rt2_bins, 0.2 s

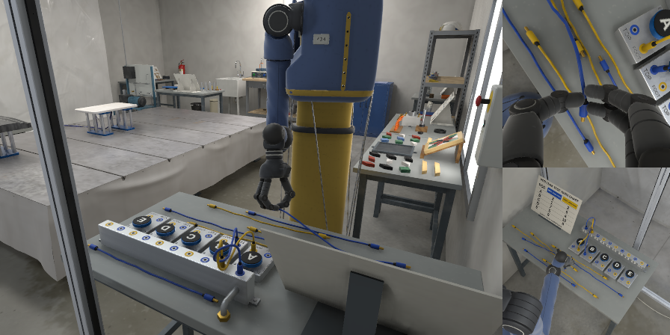R 620 -186 82, 30 8 -95, 58 -81 11, 1, tips 0 -14 159, 15 6 160, -15 12 160. Base. Camera 1641 -108 605, -93 -15 -34, -16 99 0

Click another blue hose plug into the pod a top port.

0 131 137 136 137 115 104 255 128 128 128 128 128 128 128 128 128 128 128 128
